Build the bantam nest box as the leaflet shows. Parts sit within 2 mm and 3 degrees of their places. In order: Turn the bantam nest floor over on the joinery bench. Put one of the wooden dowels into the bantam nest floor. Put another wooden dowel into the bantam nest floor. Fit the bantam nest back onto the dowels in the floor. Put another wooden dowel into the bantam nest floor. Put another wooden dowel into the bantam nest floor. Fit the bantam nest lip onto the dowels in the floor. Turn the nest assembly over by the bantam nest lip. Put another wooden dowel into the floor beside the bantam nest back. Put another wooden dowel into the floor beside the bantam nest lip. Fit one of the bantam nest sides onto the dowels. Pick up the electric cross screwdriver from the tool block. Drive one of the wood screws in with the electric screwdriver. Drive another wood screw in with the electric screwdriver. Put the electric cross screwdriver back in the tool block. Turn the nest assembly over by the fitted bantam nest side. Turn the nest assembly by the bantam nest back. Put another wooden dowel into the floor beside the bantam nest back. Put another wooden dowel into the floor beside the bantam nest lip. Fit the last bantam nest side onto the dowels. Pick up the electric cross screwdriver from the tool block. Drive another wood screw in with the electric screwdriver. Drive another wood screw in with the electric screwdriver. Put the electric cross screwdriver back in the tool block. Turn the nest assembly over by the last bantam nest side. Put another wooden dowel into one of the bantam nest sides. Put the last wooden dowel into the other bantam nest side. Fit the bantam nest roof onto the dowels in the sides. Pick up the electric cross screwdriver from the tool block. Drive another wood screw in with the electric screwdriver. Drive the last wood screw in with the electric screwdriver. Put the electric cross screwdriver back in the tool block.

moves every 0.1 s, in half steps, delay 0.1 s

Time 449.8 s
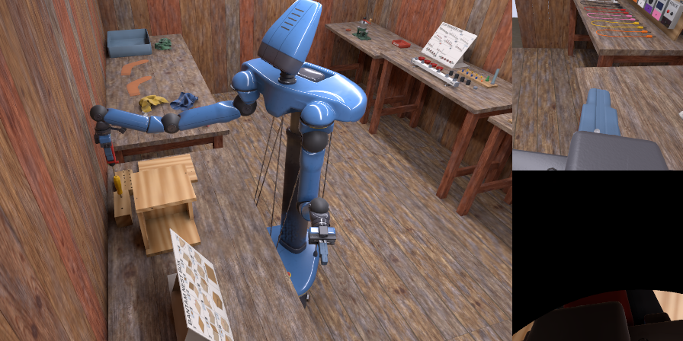C536 R329762630500600500467500594046e404724648 L567762472500527404400500501000e566799589

R503496499 B484499506
B472499510
B461498514
B452497517
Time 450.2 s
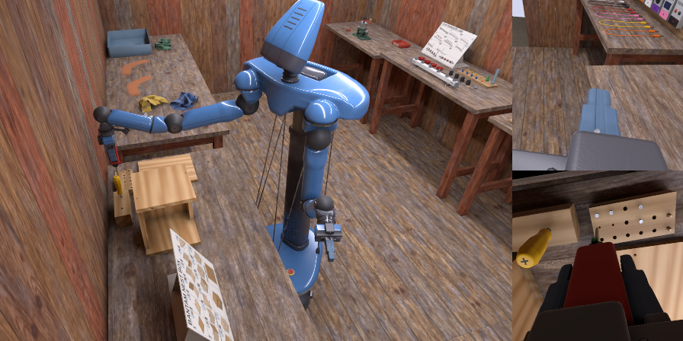C536 R337762631500600501464500593046e412724652 L579762480503527404400501497000e576799597

B445497520
B440497522
B437496523
B436496523
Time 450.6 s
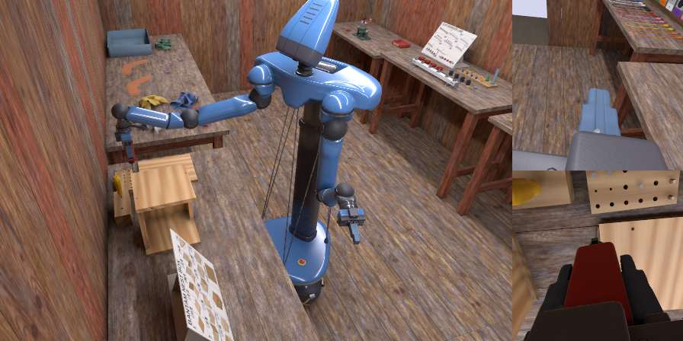C536 R357762638500600500458500591046e429724663 L608762503509527404400500491000e596799619

B437496523
B441496522
B446497520
B454498517
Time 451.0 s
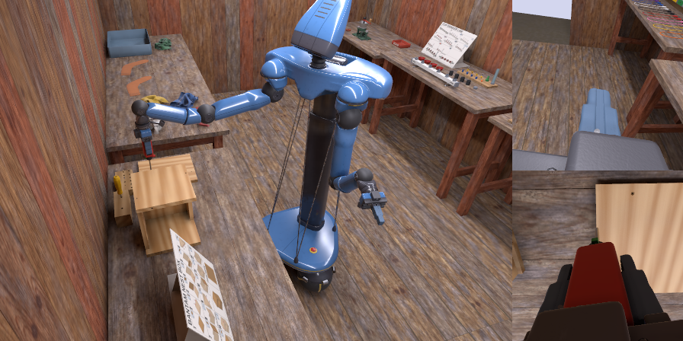C536 R374761645500600500453500588046e443724673 L633762526515527405401500485000e612799638

B462498514
B472498511
B483499506
hold
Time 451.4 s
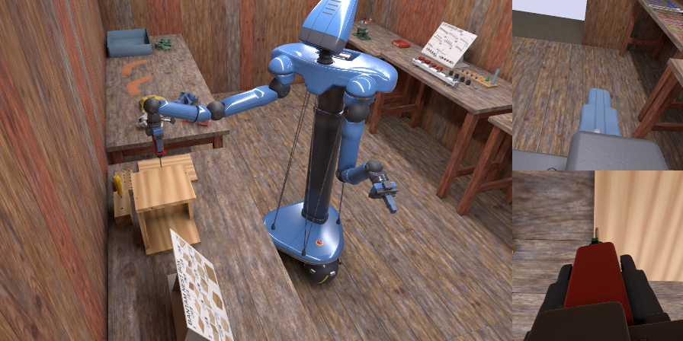C536 R385761650500600500449500586046e454724682 L649762542518527405402500481000e625799655

hold
hold
hold
hold
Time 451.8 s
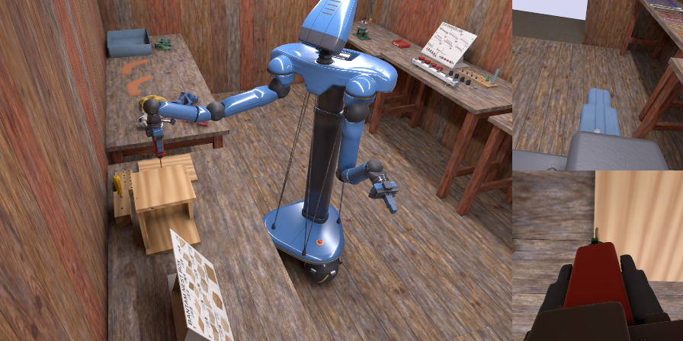C536 R384762649500600501449500586046e454724681 L648762540518527405402500481000e625799655

hold
hold
hold
hold
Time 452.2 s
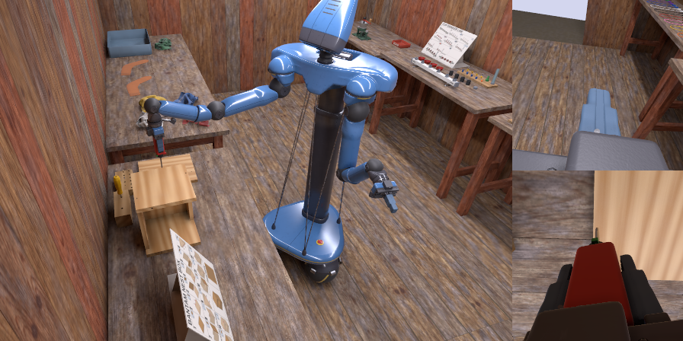C536 R384761650500600500449500586046e454724682 L648762541518527405402500481000e625799655

hold
R501494501 L501498501
R501488501e500492500 L501492501e500494500
R501480501e500482500 L501482501e500482500
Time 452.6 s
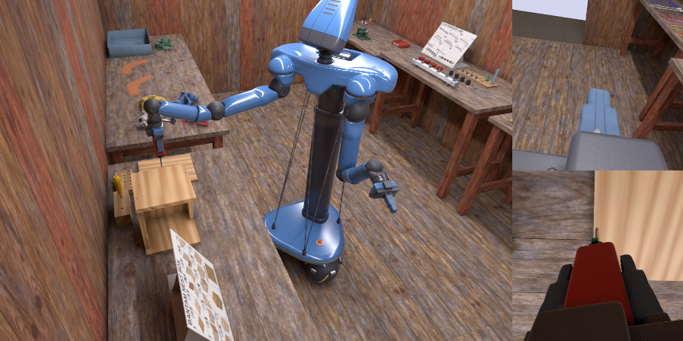C536 R384761649500600500449500586046e454724682 L648761541518527405402500481000e625799655

R501470501e500472500 L501472501e499472501
R501460501e500462500 L501464501e500464500
R501450501e500456500 L501454501e501460496
R503444500e499452499 L503448500e503458491
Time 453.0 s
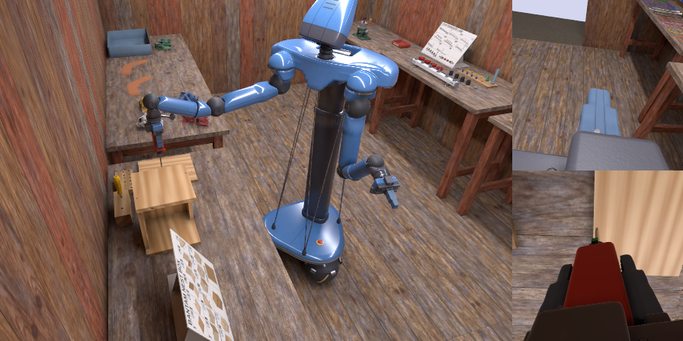C536 R384753650500600500449500586046e454716682 L648753541518527405402500481000e625791654

R501448499e499452499 L503452500e501458493
R500454500e500456500 L500458500e501460499
R501460501e500462500 L500462500e500460503
R501460501e500462500 L500462500e500460503
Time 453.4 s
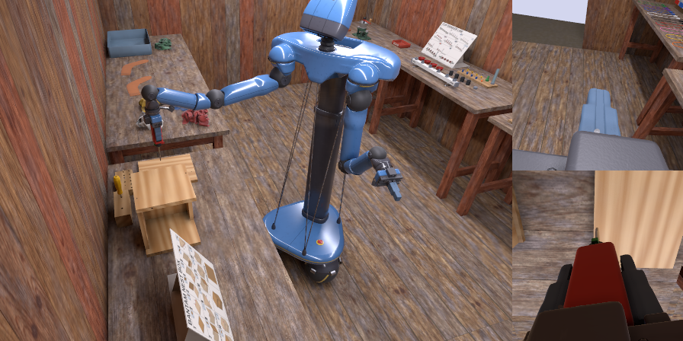C536 R384743649500600500449500586046e454706682 L648743541518527405402500481000e625782654

R501456501e500458500 L501460501e500460500
R500454500e500456500 L501458501e500460500
R500458500e500460500 L503460500e500460503
R503458500e500460500 L503462500e500460503
